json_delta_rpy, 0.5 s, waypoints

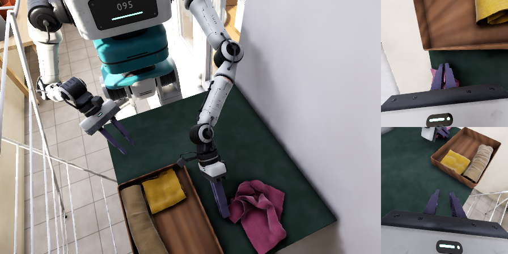R 414 -143 69, 54 35 -77, 50 -87 -5, 33. L 743 81 25, 79 -4 -61, -61 -4 -79, 6. Base. Camera 897 -74 784, -54 19 -82, 38 93 -3

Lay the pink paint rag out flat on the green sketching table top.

{"left": {"position": {"x": -3.6, "y": -0.6, "z": -3.6}, "grip": 0.00}, "base": {"forward": -0.1, "left": 0.0, "turn_left": 0.0}}
